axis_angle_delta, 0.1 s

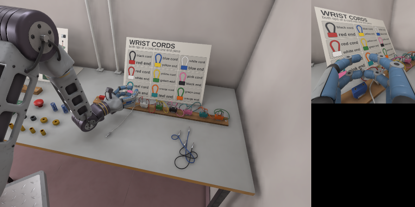R 845 362 91, 95 31 -1, 31 -95 1, 17, tips 19 -11 141, 18 21 145, -18 9 131, -18 -9 131. Camera 601 -259 622, 38 63 -67, 87 -49 3

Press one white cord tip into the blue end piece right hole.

position: 0.0 0.0 -0.8; gripper: 1.6; thumb: 0.0 0.0 0.0; index: 0.0 -0.1 -0.1; middle: 0.0 -2.7 -2.1; ring: 0.0 2.6 -2.1
